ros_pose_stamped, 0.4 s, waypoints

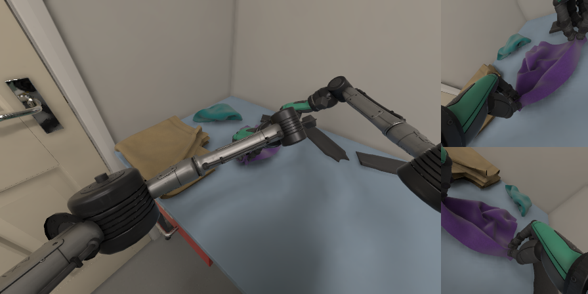R 708 -305 854, -1 13 -99, 72 69 8, 0, tips 15 36 125, 21 52 126, 9 52 126, -13 47 121, -28 49 109. L 574 -137 852, 7 5 -100, -92 -37 -8, 2, tips 16 -37 125, 22 -53 126, 3 -54 125, -12 -47 121, -27 -49 109. Base. Head -5 28. Camera 187 -9 1224, 76 -8 -65, -9 -100 2
right_pose: {position: {x: 0.7080, y: -0.3046, z: 0.8537}, orientation: {x: -0.390, y: -0.918, z: -0.058, w: 0.028}}
right_gripper: {position: 0.0003}
right_thumb: {thumb_x: 0.0152, thumb_y: 0.0364, thumb_z: 0.1252}
right_index: {index_x: 0.0213, index_y: 0.0516, index_z: 0.1260}
right_middle: {middle_x: 0.0087, middle_y: 0.0519, middle_z: 0.1255}
right_ring: {ring_x: -0.0127, ring_y: 0.0469, ring_z: 0.1212}
right_little: {little_x: -0.0278, little_y: 0.0492, little_z: 0.1095}
left_pose: {position: {x: 0.5738, y: -0.1371, z: 0.8515}, orientation: {x: -0.829, y: 0.558, z: -0.015, w: 0.041}}
left_gripper: {position: 0.0019}
left_thumb: {thumb_x: 0.0163, thumb_y: -0.0366, thumb_z: 0.1246}
left_index: {index_x: 0.0215, index_y: -0.0535, index_z: 0.1264}
left_middle: {middle_x: 0.0033, middle_y: -0.0535, middle_z: 0.1254}
left_ring: {ring_x: -0.0123, ring_y: -0.0467, ring_z: 0.1214}
left_little: {little_x: -0.0271, little_y: -0.0490, little_z: 0.1095}
base: {forward: 0.0000, left: 0.0000, turn_left: 0.000}
head: {pan: -0.088, tilt: 0.488}

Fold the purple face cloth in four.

right_pose: {position: {x: 0.6872, y: -0.3128, z: 0.9037}, orientation: {x: -0.417, y: -0.905, z: -0.088, w: 0.006}}
right_gripper: {position: 0.0000}
right_thumb: {thumb_x: 0.0220, thumb_y: 0.0831, thumb_z: 0.0974}
right_index: {index_x: 0.0183, index_y: 0.0247, index_z: 0.1117}
right_middle: {middle_x: 0.0053, middle_y: 0.0398, middle_z: 0.1187}
right_ring: {ring_x: -0.0126, ring_y: 0.0472, ring_z: 0.1216}
right_little: {little_x: -0.0277, little_y: 0.0501, little_z: 0.1094}
left_pose: {position: {x: 0.5638, y: -0.1362, z: 0.9015}, orientation: {x: -0.809, y: 0.582, z: -0.028, w: 0.073}}
left_gripper: {position: 0.0000}
left_thumb: {thumb_x: 0.0219, thumb_y: -0.0803, thumb_z: 0.0991}
left_index: {index_x: 0.0184, index_y: -0.0270, index_z: 0.1130}
left_middle: {middle_x: 0.0049, middle_y: -0.0397, middle_z: 0.1183}
left_ring: {ring_x: -0.0123, ring_y: -0.0466, ring_z: 0.1214}
left_little: {little_x: -0.0271, little_y: -0.0494, little_z: 0.1095}
base: {forward: 0.0001, left: -0.0003, turn_left: 0.000}
head: {pan: -0.085, tilt: 0.489}
